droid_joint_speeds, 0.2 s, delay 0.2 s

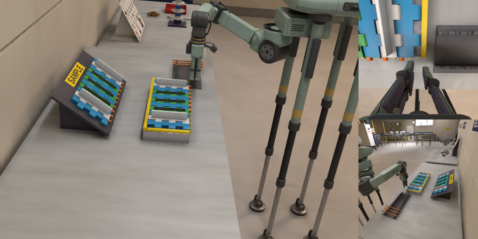R joints 46 104 -74 123 -69 95 -99, 587 120 86, 0 1 -100, -2 -100 -1, 18. Torso joints 619. Base. Camera 717 1834 769, -4 -88 -47, -100 1 7

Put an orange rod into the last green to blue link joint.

[0.81, 0.04, 0.00, 0.02, 0.04, -0.03, -0.78, 0.85, -0.007, 0.000, 0.000, 0.00]
